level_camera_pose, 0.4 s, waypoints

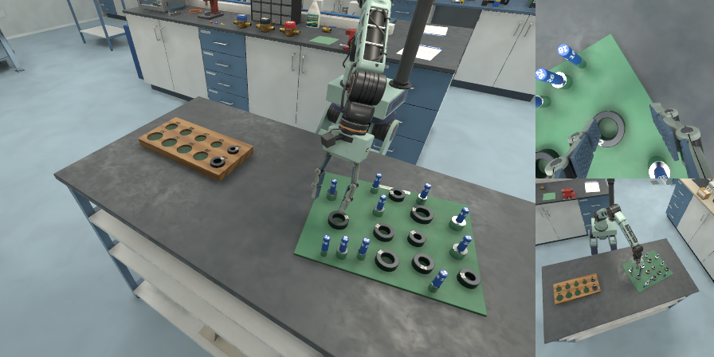R 159 532 540, -19 95 -24, -80 0 61, 67. Base. Camera 617, 0 65 76, 100 1 0
R540633385481595476420500561067 B500500500

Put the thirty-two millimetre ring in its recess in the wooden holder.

R547636381481595475420500561067
